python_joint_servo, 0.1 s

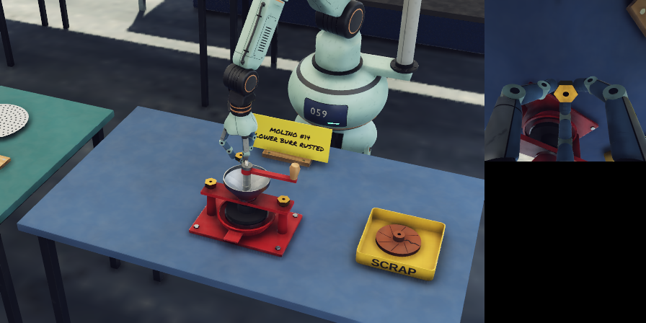R joints 18 37 108 3 30 -120, 448 -154 881, 0 0 -100, -16 99 0, 27, tips 0 -22 146, 19 11 146, -19 10 146. Torso joints 308. Base. Camera 2041 475 2047, -77 -30 -57, -36 93 0
arm.servo_j([0.320, 0.638, 1.881, 0.052, 0.532, -2.100])
arm.gripper.move(0.027)
arm.move_thumb(0.000, -0.022, 0.146)
arm.move_index(0.019, 0.011, 0.146)
arm.move_middle(-0.019, 0.010, 0.146)
torso.move(0.308)
base.move(0.000, 0.000, 0.000)

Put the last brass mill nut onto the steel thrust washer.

arm.servo_j([0.291, 0.572, 1.808, 0.038, 0.677, -2.294])
arm.gripper.move(0.012)
arm.move_thumb(0.000, -0.012, 0.142)
arm.move_index(0.006, 0.004, 0.139)
arm.move_middle(-0.005, 0.002, 0.139)
